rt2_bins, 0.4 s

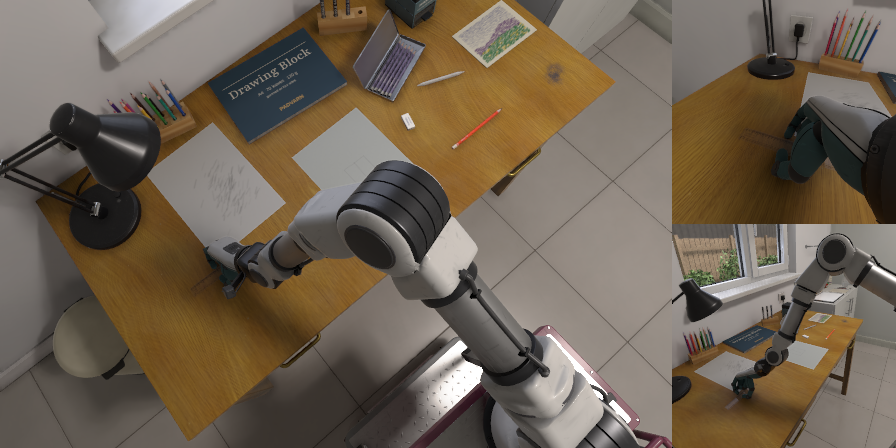R 892 186 7, 0 47 -88, 100 0 0, 11, tips 18 29 107, 18 64 108, 6 44 66, -10 41 58. Camera 543 60 981, 26 -15 -95, -63 -77 -5

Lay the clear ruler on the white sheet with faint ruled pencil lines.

0 127 124 141 128 128 128 233 128 128 128 128 129 129 128 127 129 128 128 129
